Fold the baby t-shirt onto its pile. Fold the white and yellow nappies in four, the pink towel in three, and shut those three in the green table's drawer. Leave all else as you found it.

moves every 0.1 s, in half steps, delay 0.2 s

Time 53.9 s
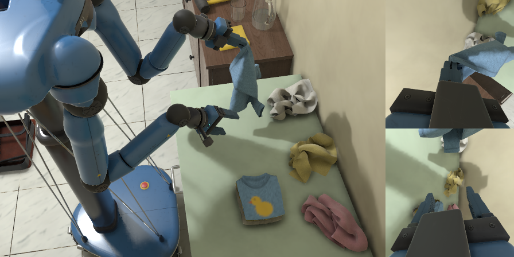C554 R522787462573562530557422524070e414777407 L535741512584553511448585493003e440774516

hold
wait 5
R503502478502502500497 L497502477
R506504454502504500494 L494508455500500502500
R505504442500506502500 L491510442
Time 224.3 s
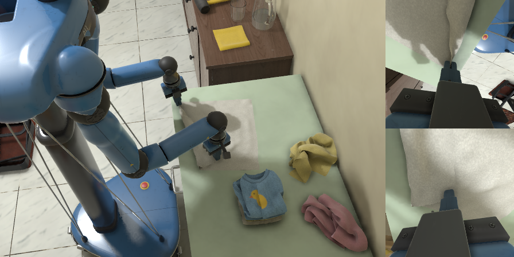C554 R510843463500600500584500554000e441784423 L471841532510599502407510465002e386781517

R494500497500508500500
R494500497500510500500
R494500499
hold
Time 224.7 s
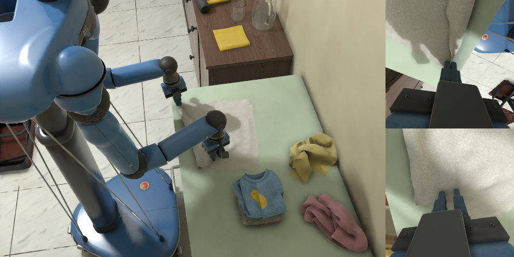C554 R509841463500600500587500549031e440784422 L471841532510599502407510465002e386781517

hold
hold
R500506500
R500510498
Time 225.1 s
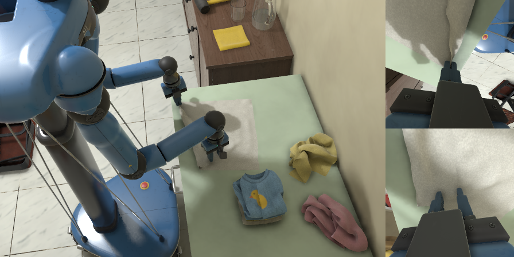C554 R508841463500600500588500548031e439784422 L471841532510599502407510465002e386781517

R500508500
R500506500
R500504500
R500502500
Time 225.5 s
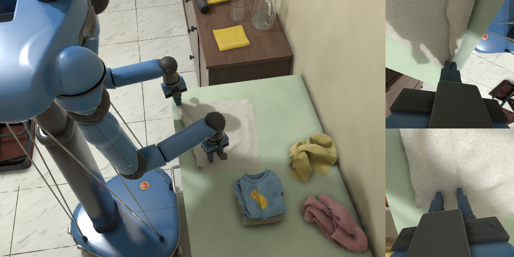C554 R508843463500600500588500548031e439784422 L471841531510599502407510465002e386781517

hold
R500500500500500500497
hold
R498502500
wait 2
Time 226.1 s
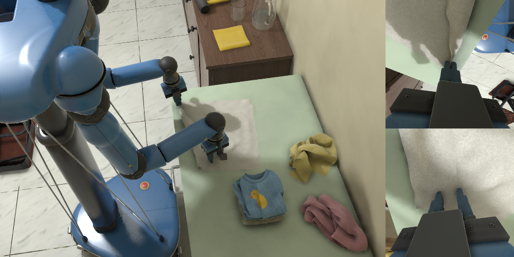C554 R508844463500600500588500548028e439784422 L471841531510599502407510465002e386781517

hold
R498500498500500500496
R496500498
R496500498500500500492
R494500497
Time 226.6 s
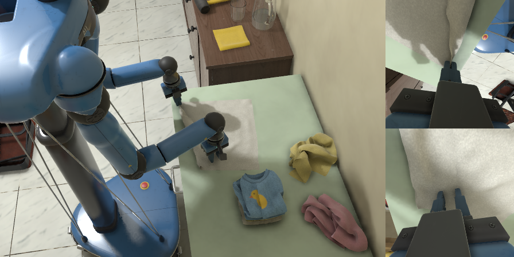C554 R508844462500600500588500548024e439784422 L471841532510599502407510465002e386781517

R494500497500500500494
R494500497
R494502497500500500496
R495502495
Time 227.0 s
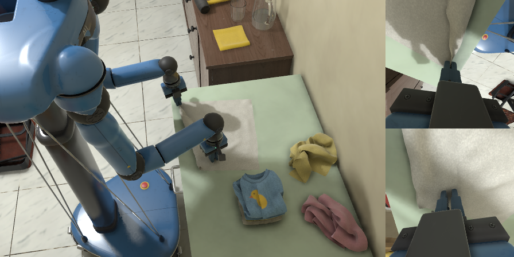C554 R507844462500600500588500548010e438785421 L471841532510599502407510465002e386781517

R495500495500500500495
R494500497
R496502499
R498500500
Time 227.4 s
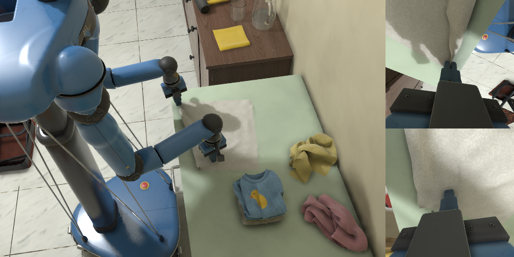C554 R506844461500600500588500548000e436785420 L471841532510599502407510465002e386781517

hold
hold
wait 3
R500492500
R500484500500500500519
